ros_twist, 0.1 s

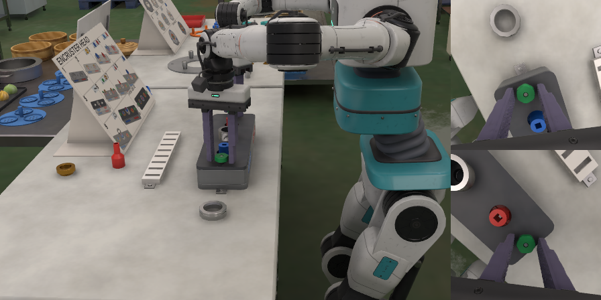R 403 -73 76, 0 0 -100, 62 -79 0, 41. L 403 227 76, 1 0 -100, 98 -21 1, 41. Base. Camera 249 1441 633, 11 -91 -41, -99 -10 -4

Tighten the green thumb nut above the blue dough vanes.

right_twist: {linear: {x: 0.000, y: 0.000, z: 0.000}, angular: {x: 0.02, y: 0.01, z: 0.05}}
right_gripper: {position: 0.022}
left_twist: {linear: {x: 0.000, y: 0.000, z: 0.000}, angular: {x: -0.01, y: -0.01, z: 0.06}}
left_gripper: {position: 0.022}
cmd_vel: {linear: {x: 0.000, y: 0.000}, angular: {z: 0.00}}
